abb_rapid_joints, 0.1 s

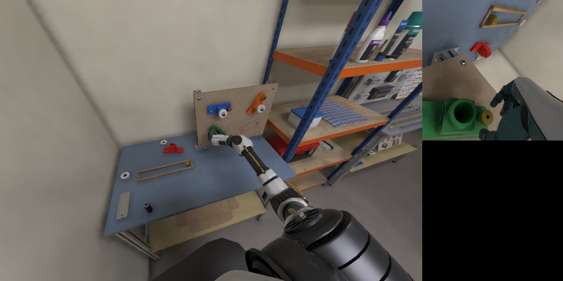R joints 15 34 87 82 -33 -153, 629 -387 1015, 98 -22 0, 21 93 -31, 25, tips 15 19 124, 15 75 126, 7 43 74, -10 40 66, -22 39 59. Torso joints 434. Base. Head -30 42. Camera 66 -47 1544, 64 -37 -67, -50 -87 0
MoveAbsJ [14.5,34.2,87.2,82.3,-33.3,-153.0], vmax, fine, tool0;
g_MoveTo 25.5;
Set_thumb [14.6,18.6,124.4];
Set_index [14.9,74.7,125.7];
Set_middle [6.6,43.4,73.6];
Set_ring [-9.7,40.3,65.9];
Set_little [-21.6,39.2,59.3];
Set_torso [434.2];
Set_base [0.0,0.0,0.0];
Set_head [-29.9,41.9];

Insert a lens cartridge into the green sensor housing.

MoveAbsJ [8.4,36.7,93.9,81.2,-30.1,-148.9], vmax, fine, tool0;
Set_thumb [14.7,18.2,124.4];
Set_index [14.9,74.6,125.7];
Set_middle [6.6,43.4,74.3];
Set_ring [-9.8,40.7,65.3];
Set_little [-21.5,39.3,59.3];
Set_base [-0.1,0.0,0.0];
